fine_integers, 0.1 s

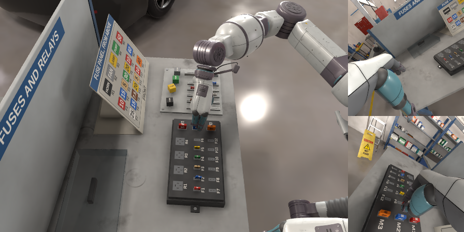R 659 -213 98, 3 9 -100, 26 96 10, 0, tips 22 48 153, 25 68 155, 9 56 78. L 501 248 288, 0 0 -100, -100 0 0, 119, tips 22 14 152, 30 -130 154, 6 -130 154. Camera 740 411 905, 1 -63 -77, -100 -4 1
65936,-21273,9825,4097,30944,1524,0,2172,4760,15260,2458,6798,15488,876,5576,7819,50140,24829,28820,22213,-22208,18,11900,2151,1360,15192,2992,-12963,15359,582,-13015,15447

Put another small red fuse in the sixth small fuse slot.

65365,-26758,10125,4111,30982,1509,0,2327,5561,15061,2566,5886,15182,876,5575,7805,50117,24748,28789,22224,-22208,8,11900,2151,1360,15192,2992,-12963,15359,582,-13015,15447
